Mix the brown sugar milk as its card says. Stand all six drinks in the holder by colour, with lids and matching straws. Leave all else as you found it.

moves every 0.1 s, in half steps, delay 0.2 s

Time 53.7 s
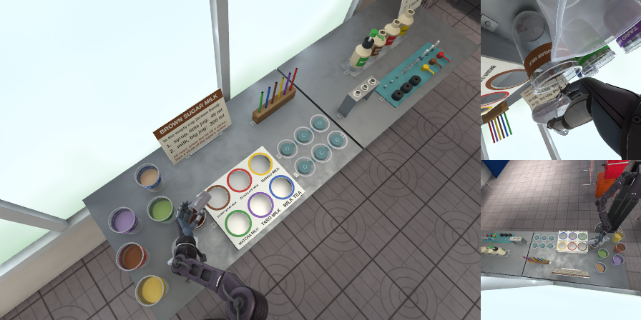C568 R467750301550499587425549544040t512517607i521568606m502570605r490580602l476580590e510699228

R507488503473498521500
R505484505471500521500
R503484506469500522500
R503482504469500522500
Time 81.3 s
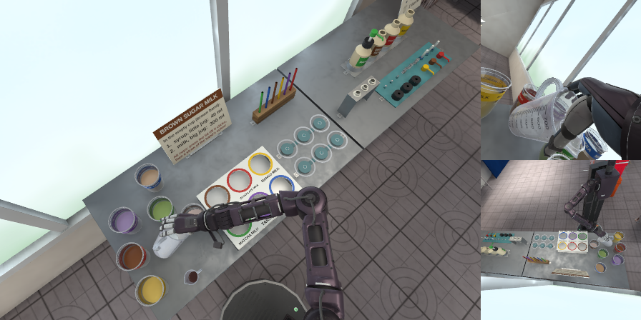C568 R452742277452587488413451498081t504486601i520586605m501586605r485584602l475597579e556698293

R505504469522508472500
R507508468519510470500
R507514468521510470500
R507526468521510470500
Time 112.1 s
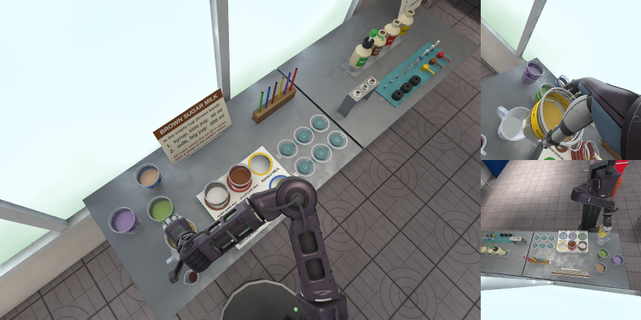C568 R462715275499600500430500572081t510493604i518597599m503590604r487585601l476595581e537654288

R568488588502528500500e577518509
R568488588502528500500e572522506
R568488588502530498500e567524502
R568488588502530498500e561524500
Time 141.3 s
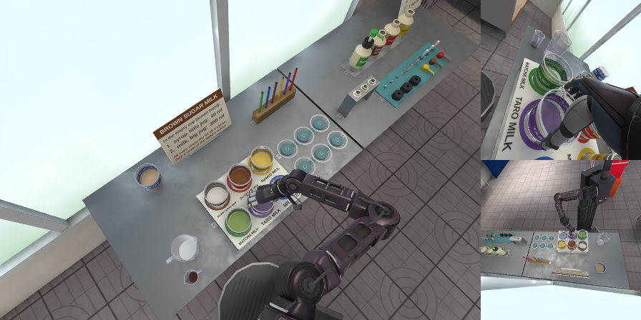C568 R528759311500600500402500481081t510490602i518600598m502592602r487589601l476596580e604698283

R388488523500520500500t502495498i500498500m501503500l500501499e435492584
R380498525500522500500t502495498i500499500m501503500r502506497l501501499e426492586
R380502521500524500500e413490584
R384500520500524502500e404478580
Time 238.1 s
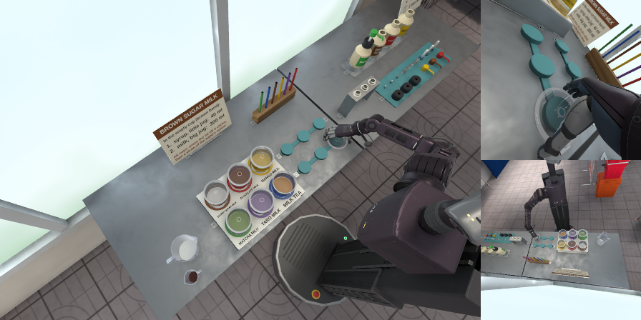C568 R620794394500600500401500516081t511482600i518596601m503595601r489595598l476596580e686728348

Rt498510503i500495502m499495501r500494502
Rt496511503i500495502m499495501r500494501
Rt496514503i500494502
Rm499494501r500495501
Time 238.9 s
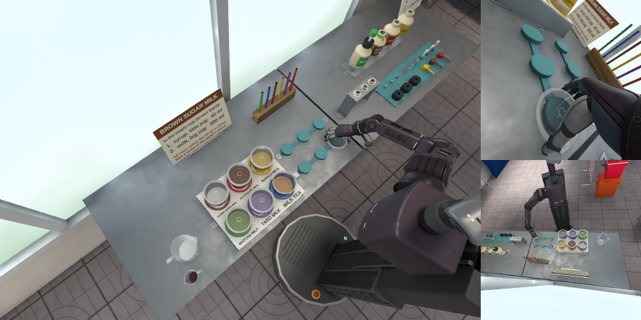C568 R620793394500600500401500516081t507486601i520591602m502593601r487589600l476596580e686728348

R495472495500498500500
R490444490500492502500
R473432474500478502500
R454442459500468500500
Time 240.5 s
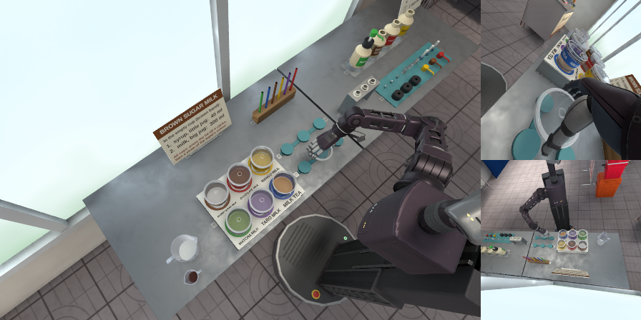C568 R591767368500600501418501443081t507486601i520591602m502592601r487589600l476596580e673720369

R445466451500460502500e425500533
R444466449500460500500e416500529
R444466449498460500500e409500524
R445466451498460500500e408494522
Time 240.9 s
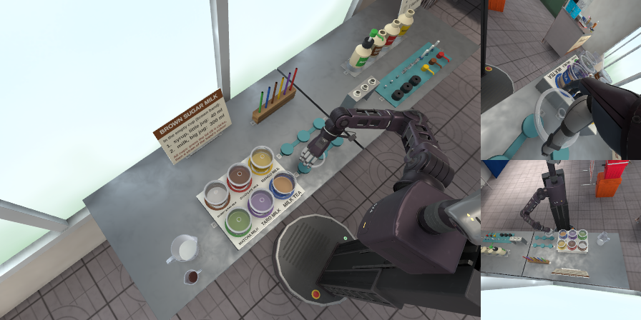C568 R580760357500600501437501422081t507486601i520591602m502592601r487589600l476596580e658720376

R447466450498460500500e406490518
R447466450500460500500e405480516
R446466448500460502500e403468515
R444466449500460502500e400458511
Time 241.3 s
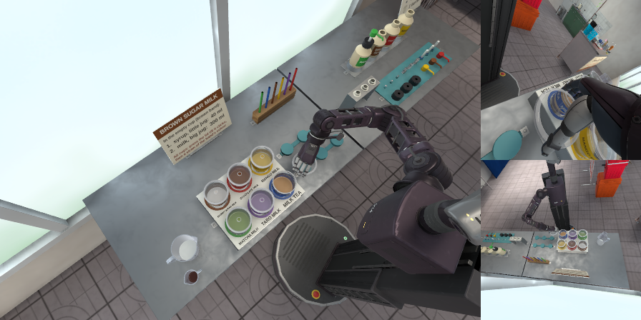C568 R569753348500600500462500408081t507486601i520591602m502592601r487589600l476596580e639720381

R447470450500460500500e401456505
R449482450500460500500e404458496
R454516455500466500500e421472487
R463548464500472500500e438488482
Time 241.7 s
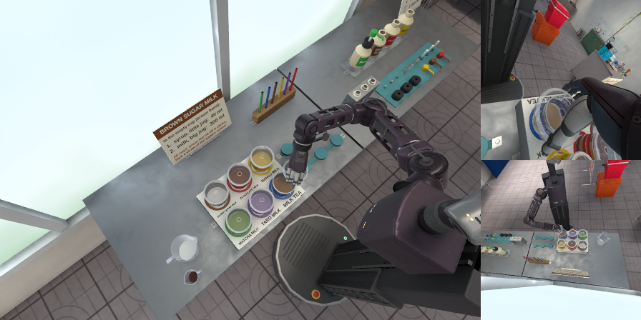C568 R558747338500600501490500401081t507486601i520591602m502592601r487589600l476596580e619712383

R480544479500484500500e467498487
hold
R500500498
hold
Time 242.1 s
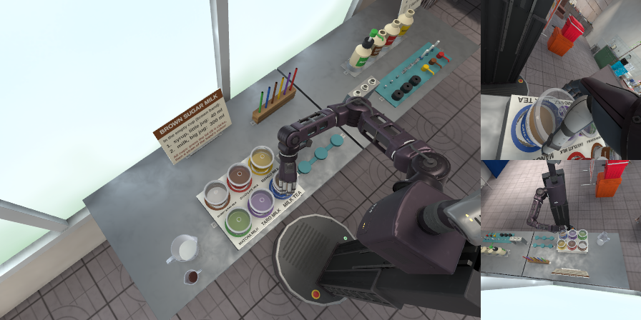C568 R551753331500600500510500400081t507486601i520591602m502592601r487589600l476596580e606709380

hold
hold
hold
R501500496
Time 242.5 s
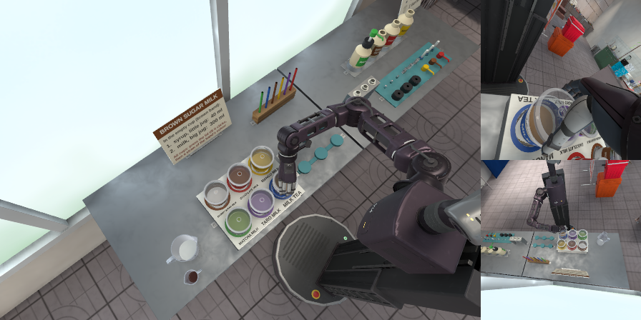C568 R551753331500600500509500400081t507486601i520591602m502592601r487589600l476596580e605709380

hold
hold
hold
R500518502e500496502
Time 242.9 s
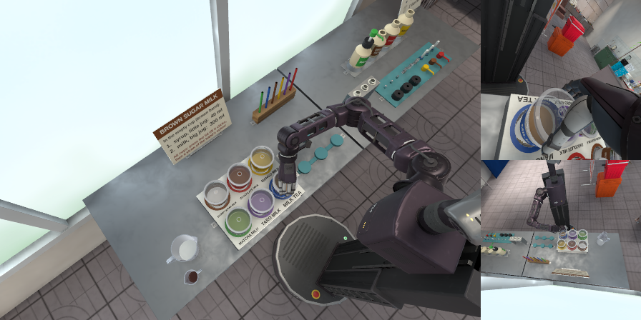C568 R551753331500600500509500400081t507486601i520591602m502592601r487589600l476596580e606709380

R501534506502500498500e498494502
R503536506e498494502
R502526500502500500500e498496500
R500514498
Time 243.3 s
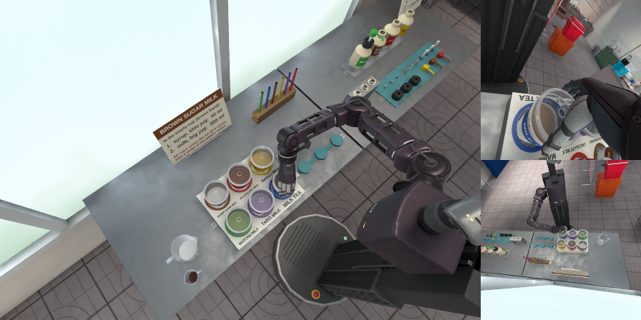C568 R551756331500600501509501400081t507486601i520591602m502592601r487589600l476596580e605708380

hold
hold
Rt498498499i501502499m500505499r499505498
Rt497493496i501503498
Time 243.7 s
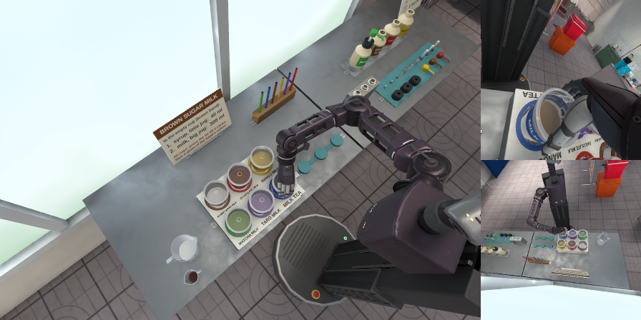C568 R551760332501600501509501400081t507486601i520591602m501592601r487589600l476596580e605708380

Rt498491495i501505498m501506499r500505498
Rt499493496i500505498m501504499r500505498
Ri499505498m501501501r501503499
Rt499499499i499504498m501498502r501501500
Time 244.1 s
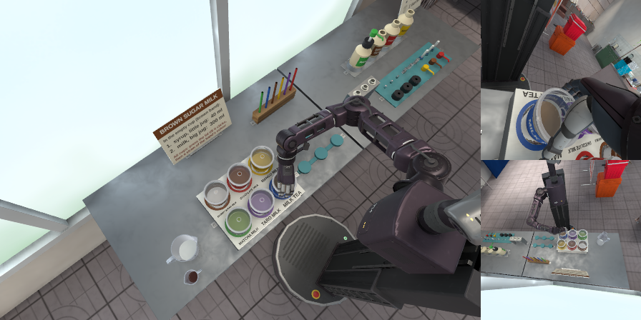C568 R551760332501600501509501400081t505481598i521594601m502597601r486593599l476596580e605708380

Ri499502499m501498502r501500501
Rt498500499r501500501
Rt497500500
Rt501499500i500499501m500501501r501501500
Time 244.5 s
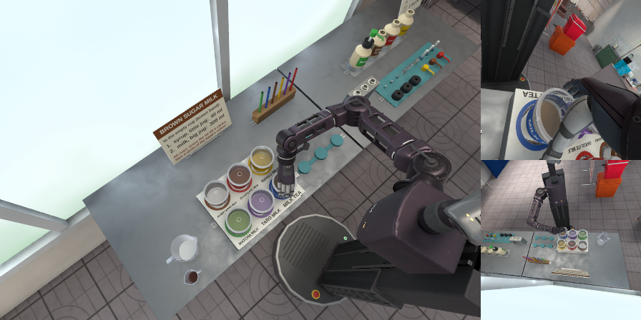C568 R551760332501600501509501400081t504477596i520599598m503597602r488596598l476596580e605708380

Rr500502500
Rt502496498
Ri500501500m500502500r500502500
R501498496i500502499r500502499
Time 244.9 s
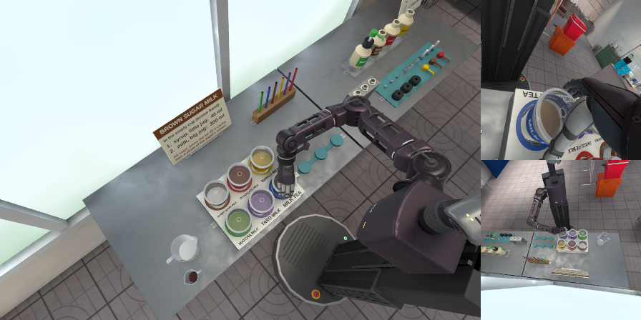C568 R551760332501600501509501400081t504478597i520599599m503598603r489597598l476596580e605708380

R501496494498500502500i500502499m500502500r500502499e501492504
R501486494496500503500i500503499m500502500r500502499e499480508
R501470496i500502499m500502499e496466511
R501468496i500502499m500502500e495468509
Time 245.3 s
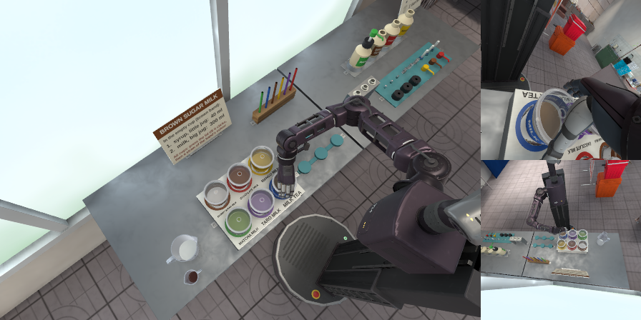C568 R551760331500600501509501400081t504476596i520600599m503600603r488599598l476596580e605707380

R501480496i500502499m500502500r500501500
hold
Rm500501500r500501500
Rr500501500
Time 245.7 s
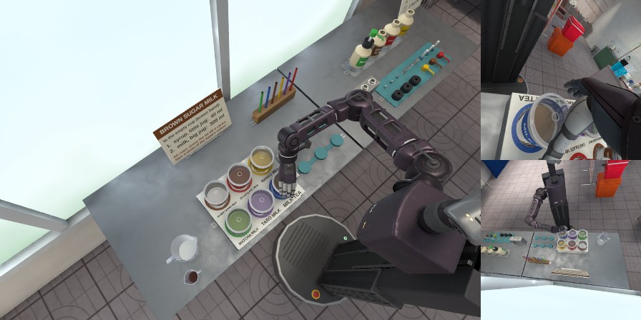C568 R551755331499600500509500400081t504476596i520603597m503603603r488601597l476596580e605702382

R500500498t508517509i498487507m500481503r501486505l500495504
R494496499t508518509i498482509r501480505l500490507
R488494500
R490496500t503508503i499491503m500495500r500493501l500494504
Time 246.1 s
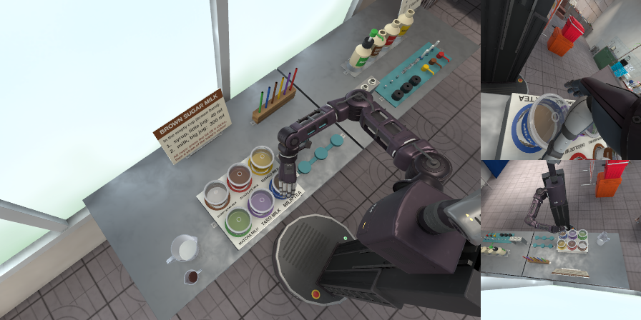C568 R551755331499600500509500400081t506478597i519602598m503600604r488600599l476595580e605702382

Rt501505501m500496500r500498500
R500502498t500505501i500497501m500499500l501496502
R502504498t500521502i500489502m500495500
R500506498t500505501i500496501m500499500
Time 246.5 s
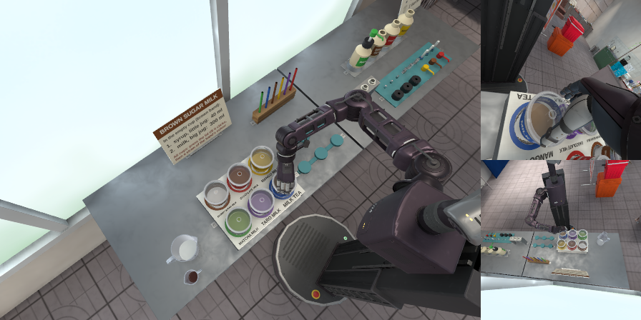C568 R549754331500600500509500400078t513494605i518585605m503584605r489583602l476586587e603702382

R500508498t501520501i500489501m500494500
R500512498t500495499i500503499m500499500
R502516498t501510500i500495501m500495500
R502520498t500486497i500506498m500503499
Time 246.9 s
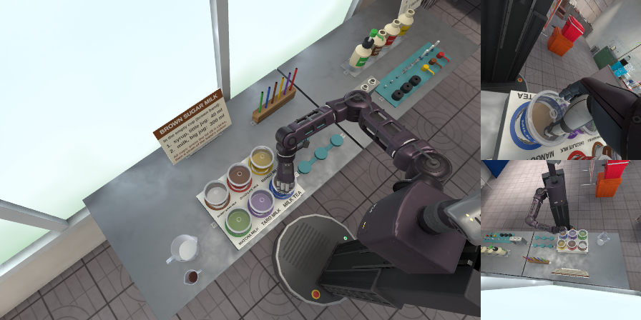C568 R549756331499600500509500400060t513507607i518578607m503581606r489582602l477583588e603702382

R502524498t500485497i500505498m500504500
R500528500t500483497i500507498
R500530502t500484497i500508498m500502500
R501530504t500488497i500503499
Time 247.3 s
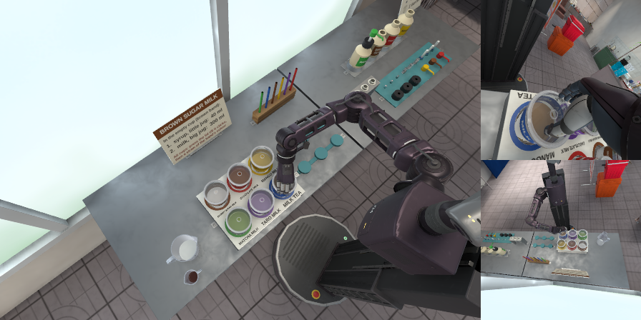C568 R550756331499600500509500400061t513505605i517577606m503580605r489582602l477583588e603703381

Rt500493498i501500500m500502502
Ri500496501m500499503l499503499
Rt501520503i500485502m500493503l499500500
Rt502540500i499475501m500488502l500499501
